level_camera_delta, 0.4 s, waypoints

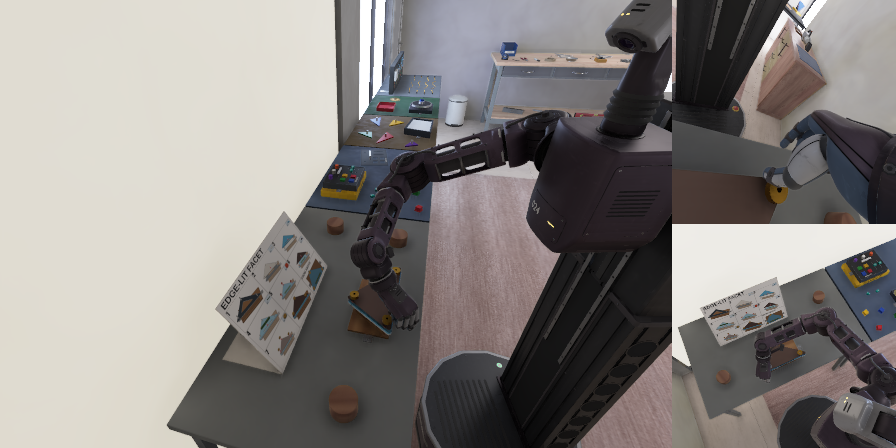R 139 673 516, 0 100 0, 75 0 -66, 21, tips 16 16 105, 13 62 105, 6 37 62, -8 34 56, -18 32 50. Base. Camera 1501, -2 59 81, 100 3 0

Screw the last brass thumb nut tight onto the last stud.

R499500489500500500501t493499499i500499500m500500500r500500500l500500500 B500500500
